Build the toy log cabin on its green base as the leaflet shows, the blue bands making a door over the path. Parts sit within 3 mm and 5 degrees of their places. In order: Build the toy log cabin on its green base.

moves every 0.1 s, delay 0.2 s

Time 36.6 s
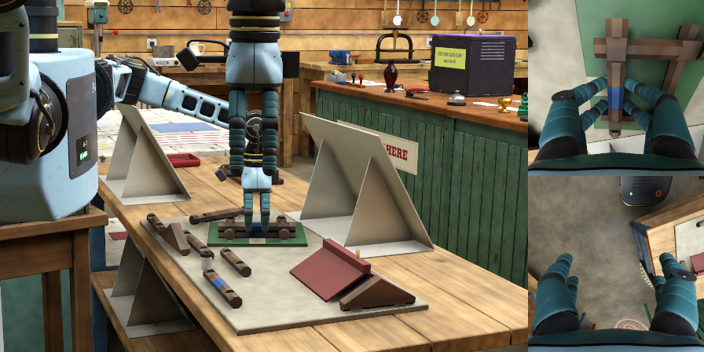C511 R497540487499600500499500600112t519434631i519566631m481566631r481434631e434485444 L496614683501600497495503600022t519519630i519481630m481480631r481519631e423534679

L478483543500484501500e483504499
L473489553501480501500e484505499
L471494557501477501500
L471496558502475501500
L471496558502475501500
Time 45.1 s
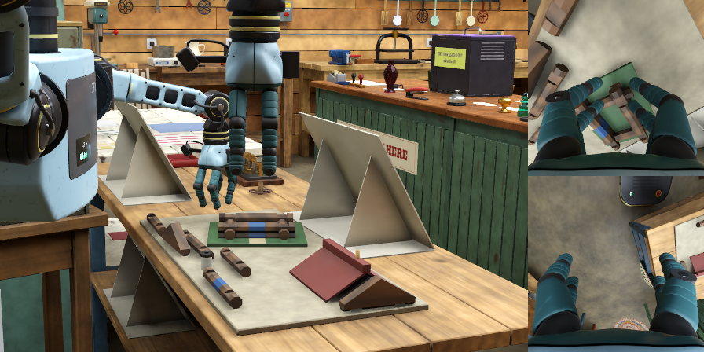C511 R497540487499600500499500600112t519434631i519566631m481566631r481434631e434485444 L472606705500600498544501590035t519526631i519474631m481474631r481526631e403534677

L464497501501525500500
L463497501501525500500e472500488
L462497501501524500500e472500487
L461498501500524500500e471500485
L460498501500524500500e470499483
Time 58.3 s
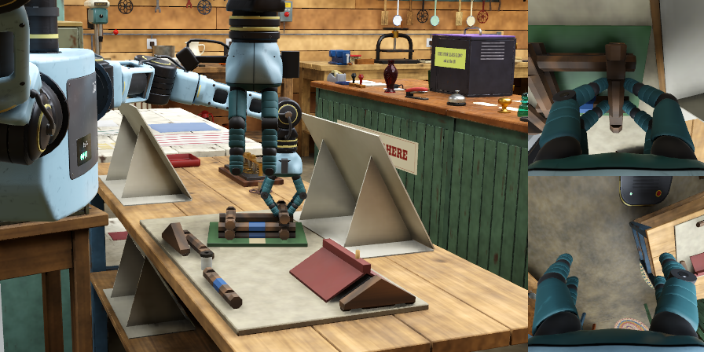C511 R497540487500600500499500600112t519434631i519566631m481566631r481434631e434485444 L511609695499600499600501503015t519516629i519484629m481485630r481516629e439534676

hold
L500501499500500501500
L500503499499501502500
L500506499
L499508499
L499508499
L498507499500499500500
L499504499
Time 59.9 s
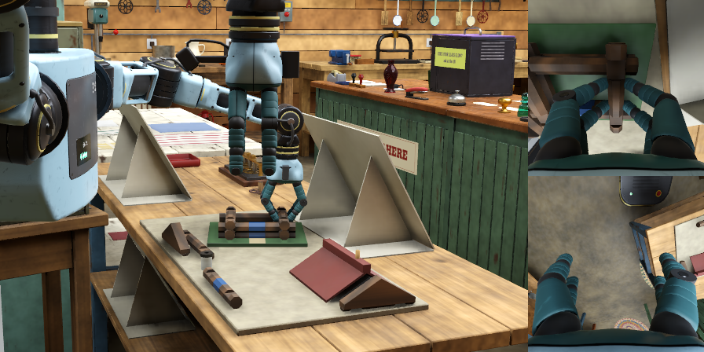C511 R497540487500600500499500600112t519434631i519566631m481566631r481434631e434485444 L511612695497600499600503503017t519516629i519483630m481484630r481517630e442535675

L498482498t500508501i500493501m500491500r500508501
L493473493500499500500t500505501m500494500r500506501
L486469486500497500500t500503501
L475475473500495500500t500501501
L466484463500492499500m500500501
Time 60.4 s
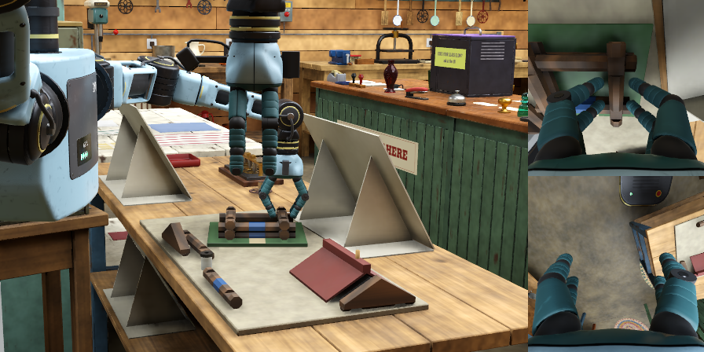C511 R497540487499600500499500600112t519434631i519566631m481566631r481434631e434485444 L511608695498600499600503503033t519525630i519476630m481475631r481524630e440534676

L458493455500489499500
L455499451500488499500
L453502449500487500500
L453503448500487500500e457504498
L454503449500487500500e460505497
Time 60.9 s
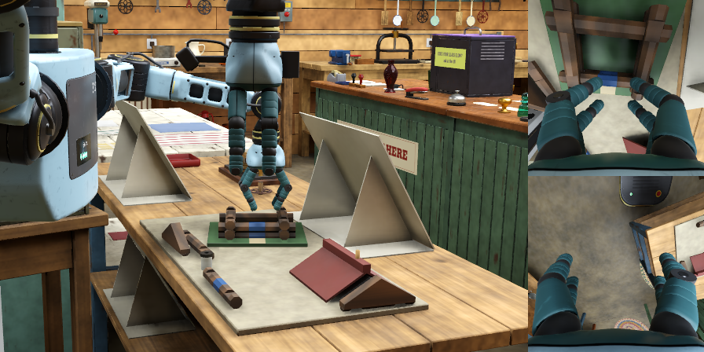C511 R497540487499600500499500600112t519434631i519566631m481566631r481434631e434485444 L499602682499600500599501514035t519526631i519475631m481474631r481526631e424533679

L456503451499487500500
L459503455499488500500
L463503459499490500500
L468503465499492500500
L474502471499494501500
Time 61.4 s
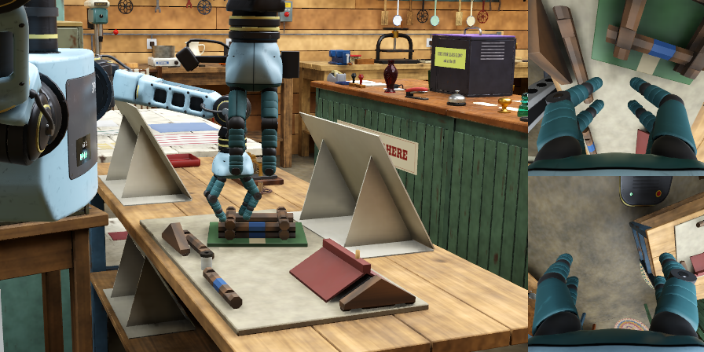C511 R497540487499600500499500600112t519434631i519566631m481566631r481434631e434485444 L482604663500600501595499530035t519526631i519474631m481474631r481526631e408535678

L482501481
hold
hold
L498500498
hold
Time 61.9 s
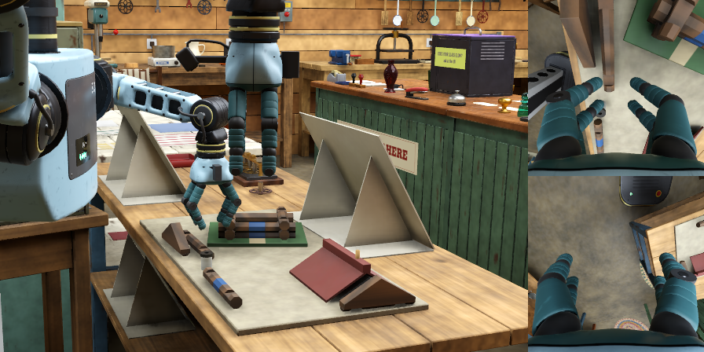C511 R497540487499600500499500600112t519434631i519566631m481566631r481434631e434485444 L473604653500600500593500538035t519526631i519474631m481474631r481526631e401535676

hold
L499501499t500497500i500503500m500503499r500497500
L499503500t500494498i500509498m500511497r500491498
L499505500t500497500i500503500m500503500r500497500
L499506500t500492498i500512497m500513497r500488497
L499506500t500501501i500498501m500497501r500502501
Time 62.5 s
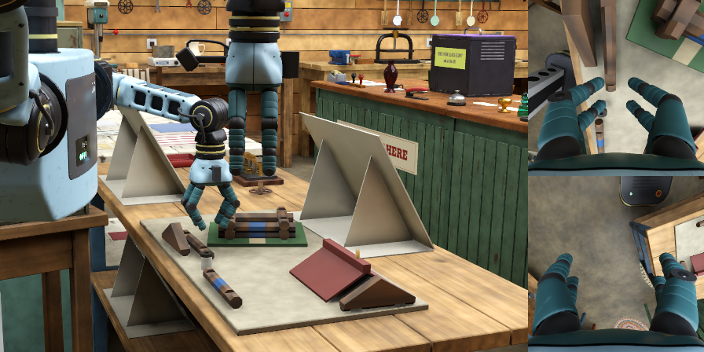C511 R497540487500600500499500600112t519434631i519566631m481566631r481434631e434485444 L472605653500600500593500538030t519523631i519477631m481477631r481523631e401534676

L499506499
L499506499
L499507499
L496512497
L493517494
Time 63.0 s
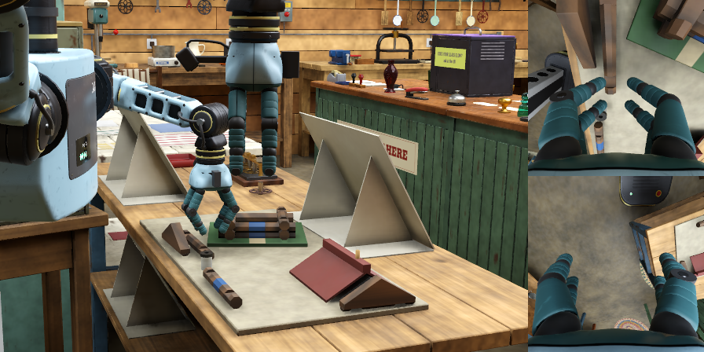C511 R497540487500600500499500600112t519434631i519566631m481566631r481434631e434485444 L472607653500600500593501538027t519522631i519479631m481479631r481521631e402534676

L492523494
L493525495
L496523497e505503501
L498519499
L499512499
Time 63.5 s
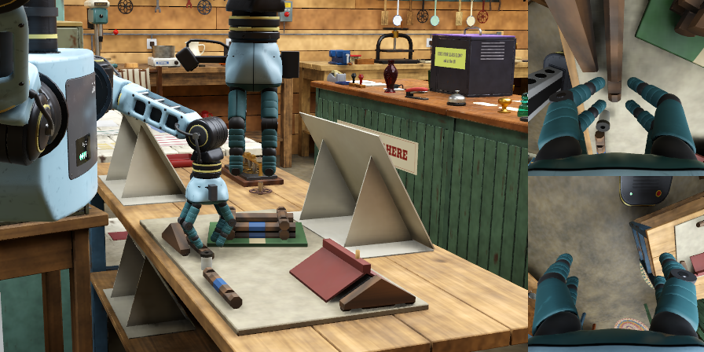C511 R497540487500600500499500600112t519434631i519566631m481566631r481434631e434485444 L471615651500600500593501538028t519522631i519478631m481478631r481522631e403534677

hold
hold
hold
hold
L499500500t500495500i500504500m500505500r500495500
hold
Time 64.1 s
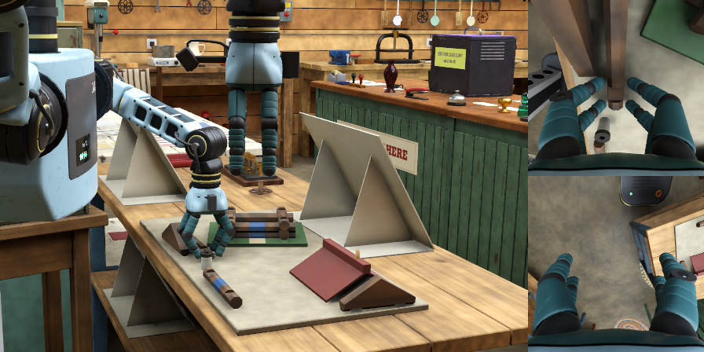C511 R497540487500600500499500600112t519434631i519566631m481566631r481434631e434485444 L470619651500600500593500538028t519522631i519478631m481478631r481522631e405535677

Lt500495500i500505500
Lt500495500i500505500m500505500r500495500
L500500500t500496499i500506498m500507498r500493498
Lt500485494i500522490m500523490r500477490
Lt500477488i500535480m500535480r500466480
L499498500i500533481m500533481
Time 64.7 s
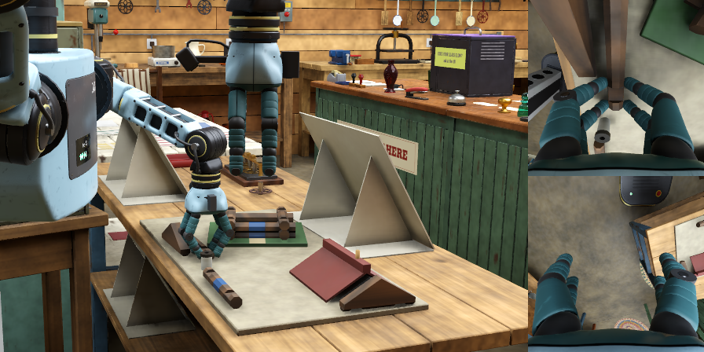C511 R497540487500600500499500600112t519434631i519566631m481566631r481434631e434485444 L470619651500600500593500538019t519517631i519482631m481482631r481517631e405535677

L499489500t500480490i500531482m500531482r500469482
L500477500500499499500t500481491i500531483r500470484
L503464504500495499500r500470483
L508455511500490500500
L515457522500484500500
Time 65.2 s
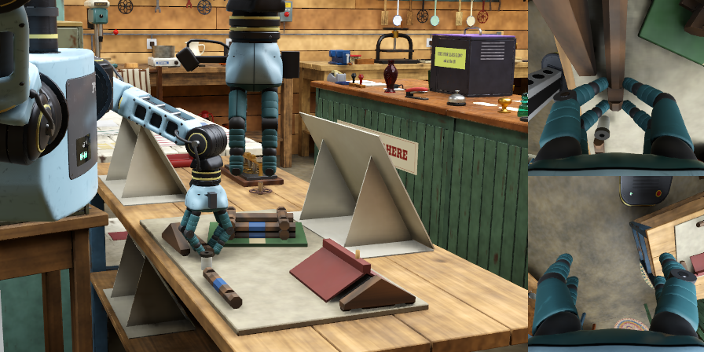C511 R497540487499600500499500600112t519434631i519566631m481566631r481434631e434485444 L471617651500600500593500538015t519515630i519483630m481484631r481516630e404535677

L523465530500479501500
L528478537500475501500
L531487540500473501500
L531494541501473500500
L530497540501473500500
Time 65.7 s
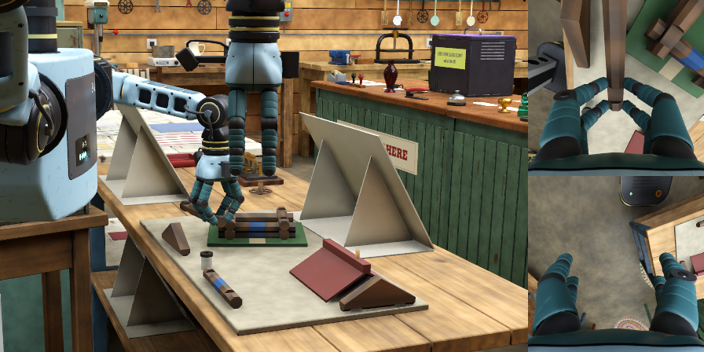C511 R497540487500600500499500600112t519434631i519566631m481566631r481434631e434485444 L477603659500600499583500556015t519515630i519483630m481484631r481516630e404534677

L529499539501473499500
L529499538501473499500
L529499538501473499500
L529499539501473500500
L529500540501473500500
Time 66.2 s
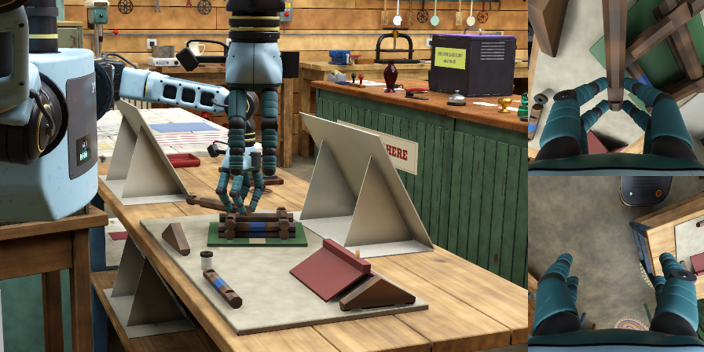C511 R497540487500600500499500600112t519434631i519566631m481566631r481434631e434485444 L488602673499600499561501580015t519515630i519483630m481484631r481516630e413534678

L530500540501473500500
L531500541501473499500
L532499542501473499500
L531500541501475499500
L528501538501478500500e543498490
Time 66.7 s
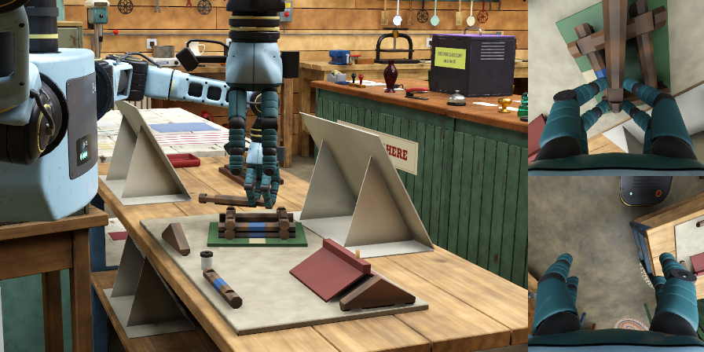C511 R497540487500600500499500600112t519434631i519566631m481566631r481434631e434485444 L499602689499600499529502596015t519515630i519483630m481484631r481516630e426533678

L521506528502484500500
L514510519502490500500
L507510510502495499500
hold
hold
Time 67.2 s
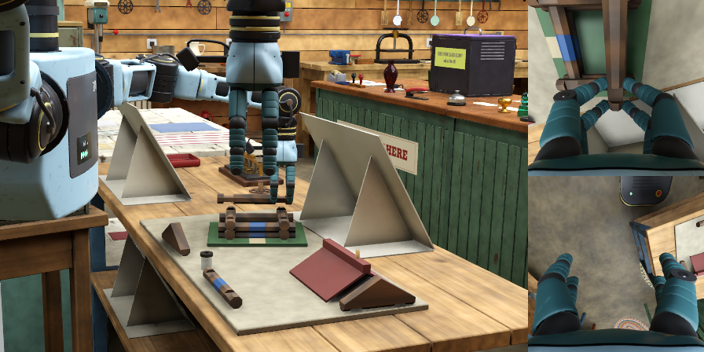C511 R497540487500600500499500600112t519434631i519566631m481566631r481434631e434485444 L510603703499600498499502600015t519515630i519483630m481484631r481516630e442533675

hold
hold
hold
L499501499
L498503499499501500500
L498506499
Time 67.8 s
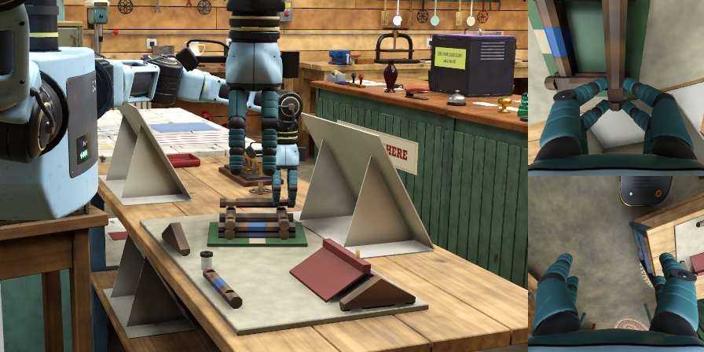C511 R497540487500600500499500600112t519434631i519566631m481566631r481434631e434485444 L512605705500600499497501600015t519515630i519483630m481484631r481516630e443534675

L498508499
L499508499
L499507499
hold
hold
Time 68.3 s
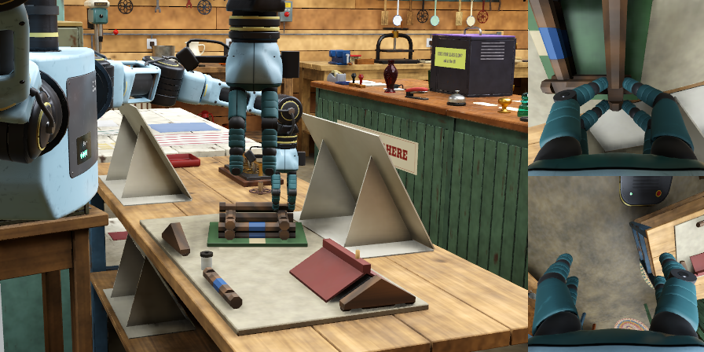C511 R497540487500600500499500600112t519434631i519566631m481566631r481434631e434485444 L511608705500600498497502600015t519515630i519483630m481484631r481516630e444535674

hold
Lt500486494i500525488m500525488r500476489
L499499500t500495498i500509497m500509497r500492497
Lt500501500i500499500m500499500r500501500
L499498500t500503500i500497500m500497500r500503500
L499490498t500505500i500495500m500495500r500505500
L498482494t500507500i500494500m500494500r500507500
L494477482500504500500
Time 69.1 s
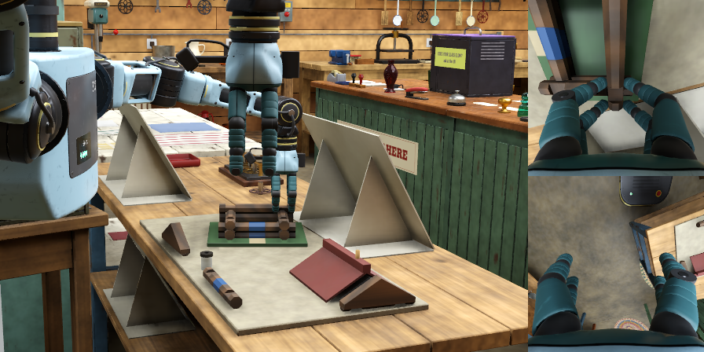C511 R497540487499600500499500600112t519434631i519566631m481566631r481434631e434485444 L511609705500600498497502600021t519518630i519481631m481481631r481518631e444535674

L490479467500508500500t500503501i500497500
L485486451500513500500t500501501
L482493439500518500500
L479498432500521500500
L479500428499523501500
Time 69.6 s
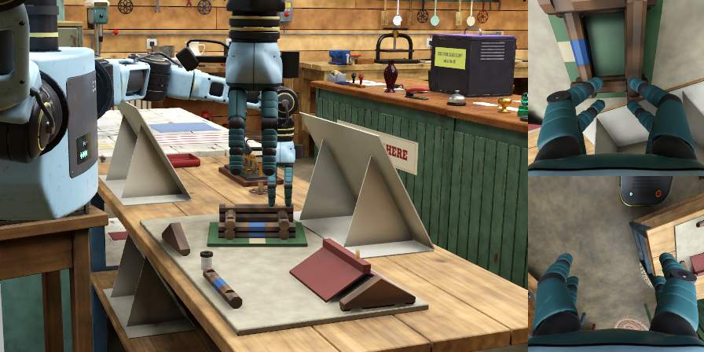C511 R497540487499600500499500600112t519434631i519566631m481566631r481434631e434485444 L509602695500600499506501600032t519524631i519475631m481476631r481525631e437533677

L478501428499524501500
L478501428499525501500
L478502429499526500500
L479501429499526500500
L479502430499526501500
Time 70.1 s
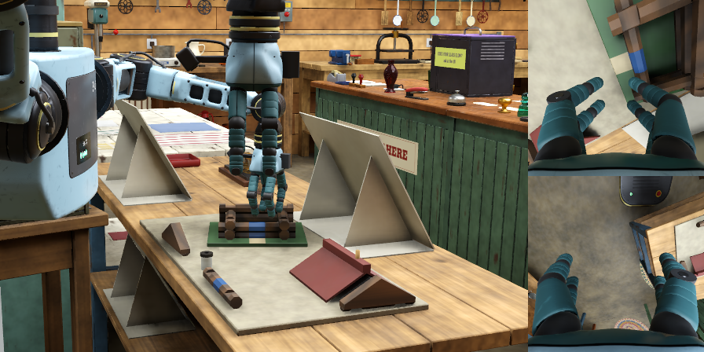C511 R497540487499600500499500600112t519434631i519566631m481566631r481434631e434484444 L502602671500600500533500595032t519524631i519475631m481476631r481525631e427533678

L479502430499526501500
L479502430499526501500
L479502430499526500500
L478502430499526500500
Re500501500 L478501429499526500500e533499494
